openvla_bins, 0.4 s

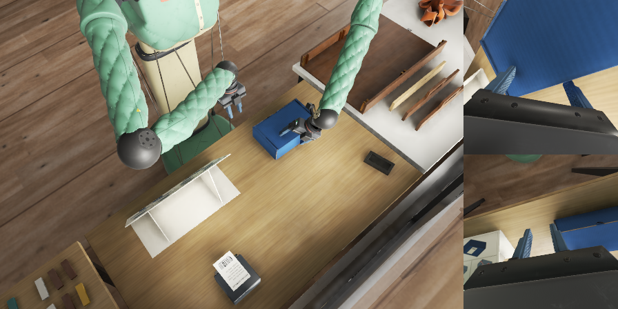R 13 -176 1474, 16 60 78, 80 -54 26, 36. L 254 -71 1493, -45 31 84, 88 32 35, 97. Base. Camera 1333, -5 -50 -87

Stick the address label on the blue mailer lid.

125 128 127 131 128 129 83 132 124 93 108 147 131 223 128 128 128
